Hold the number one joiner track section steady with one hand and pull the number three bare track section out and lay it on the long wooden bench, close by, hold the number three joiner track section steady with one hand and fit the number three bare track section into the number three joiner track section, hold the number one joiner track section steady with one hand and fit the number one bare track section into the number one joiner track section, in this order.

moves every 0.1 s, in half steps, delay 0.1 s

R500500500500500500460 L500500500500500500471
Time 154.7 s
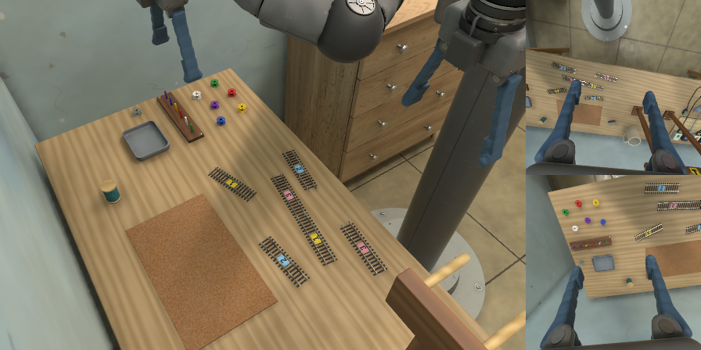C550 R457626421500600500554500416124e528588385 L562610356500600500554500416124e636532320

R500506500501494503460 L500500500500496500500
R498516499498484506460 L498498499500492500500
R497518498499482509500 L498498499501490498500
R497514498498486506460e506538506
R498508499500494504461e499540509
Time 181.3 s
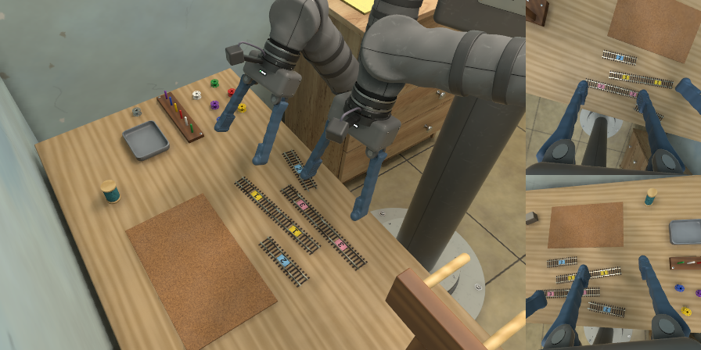C550 R486654391458584465435500576100e558663444 L526651359477595480434500575100e608569327

hold
hold
hold
hold
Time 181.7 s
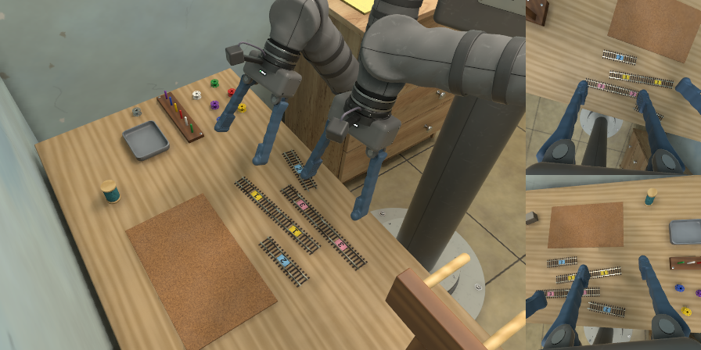C550 R486654391458584465435500576100e558663444 L527651359477595480434500575100e608569327

hold
hold
hold
hold
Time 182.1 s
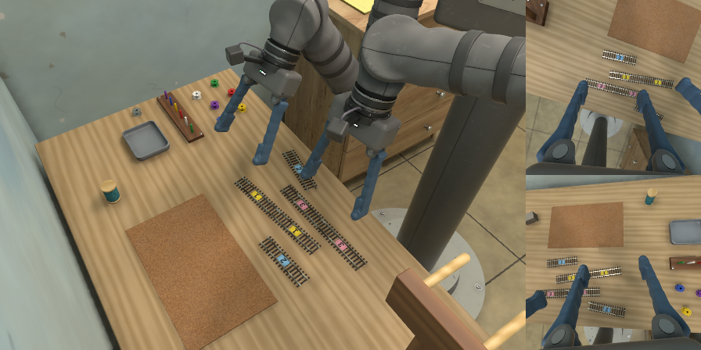C550 R486654391458584465435500576100e558663444 L527651359477595480434500575100e608569327

done
